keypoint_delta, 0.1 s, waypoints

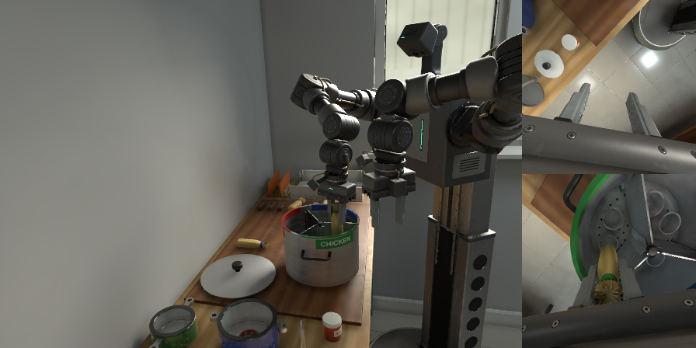R 193 494 1021, 0 100 1, -64 -1 77, 27. L 268 395 782, 0 100 0, 96 0 26, 54. Base. Camera 709, -3 31 95, 100 9 0

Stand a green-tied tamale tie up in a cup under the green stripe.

R500567501498500502504501495 L500499499499501501499501501 B500500500
